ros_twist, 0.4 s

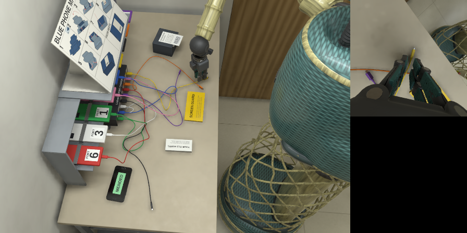R 551 -137 46, -6 -9 -99, -82 58 0, 16. Base. Camera 182 882 1396, 24 -47 -85, -89 -45 0

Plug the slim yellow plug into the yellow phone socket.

twist: {linear: {x: -0.005, y: -0.001, z: -0.021}, angular: {x: 0.00, y: 0.00, z: 0.00}}
gripper: {position: 0.016}
cmd_vel: {linear: {x: 0.000, y: 0.000}, angular: {z: 0.000}}
